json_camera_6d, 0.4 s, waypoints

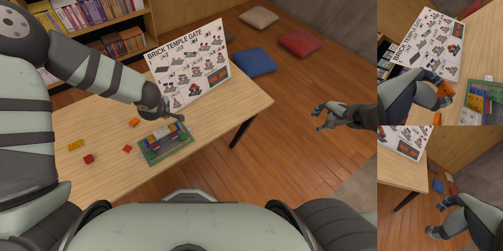R 441 -15 556, 0 48 88, 18 -86 47, 44, tips 13 11 104, 20 67 105, 5 68 105, -8 34 55. L -92 -51 652, -1 47 88, -2 88 -47, 26, tips 13 -20 104, 21 -58 106, 6 -58 105, -8 -37 47. Base. Head 0 62. Camera 1422, 0 -47 -88
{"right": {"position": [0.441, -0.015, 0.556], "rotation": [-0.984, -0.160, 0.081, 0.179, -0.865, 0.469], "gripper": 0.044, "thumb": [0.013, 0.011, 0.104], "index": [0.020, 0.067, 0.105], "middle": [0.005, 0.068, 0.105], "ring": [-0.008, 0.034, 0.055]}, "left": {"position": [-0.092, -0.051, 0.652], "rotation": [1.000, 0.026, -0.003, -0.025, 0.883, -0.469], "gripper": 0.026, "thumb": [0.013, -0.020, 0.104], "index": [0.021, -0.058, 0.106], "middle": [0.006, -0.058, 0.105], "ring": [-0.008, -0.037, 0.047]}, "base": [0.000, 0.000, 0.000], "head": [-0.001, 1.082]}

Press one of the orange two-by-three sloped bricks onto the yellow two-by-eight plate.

{"right": {"position": [0.442, -0.015, 0.557], "rotation": [-0.984, -0.160, 0.081, 0.179, -0.865, 0.469], "gripper": 0.044, "thumb": [0.013, 0.011, 0.104], "index": [0.020, 0.068, 0.105], "middle": [0.005, 0.068, 0.105], "ring": [-0.008, 0.034, 0.055]}, "left": {"position": [-0.091, -0.051, 0.652], "rotation": [1.000, 0.027, -0.002, -0.025, 0.883, -0.469], "gripper": 0.011, "thumb": [0.016, -0.046, 0.095], "index": [0.018, -0.044, 0.102], "middle": [0.005, -0.046, 0.100], "ring": [-0.008, -0.037, 0.047]}, "base": [-0.001, -0.076, 0.233], "head": [-0.001, 1.082]}
